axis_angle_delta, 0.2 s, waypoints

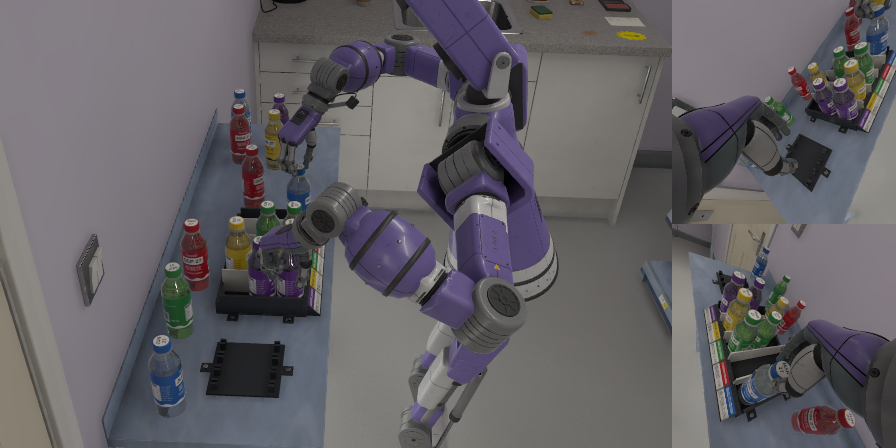R 408 -51 196, 0 1 -100, 55 83 1, 24, tips 16 27 124, 24 67 125, 6 67 125, -11 42 56. L 302 400 245, 1 0 -100, -94 35 -1, 39, tips 15 -20 125, 24 -74 126, 6 -74 125, -10 -40 66. Base. Camera 0 1376 1082, 18 -80 -58, -97 -23 3

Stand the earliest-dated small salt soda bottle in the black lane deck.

right position: 0.0 0.0 -1.7; rotation: -0.02 -0.08 1.00 1.4; gripper: 1.0; thumb: 0.1 1.9 -0.6; index: -0.1 -0.9 -0.3; middle: 0.0 -0.9 -0.4; ring: 0.0 0.0 0.0
left position: 0.0 0.0 -0.1; rotation: 0.00 1.00 0.01 0.1; gripper: 3.9; thumb: 0.0 0.0 0.0; index: 0.0 -0.1 0.0; middle: 0.0 -0.1 0.0; ring: 0.0 0.0 0.0
base: 0.0 0.0 0.0
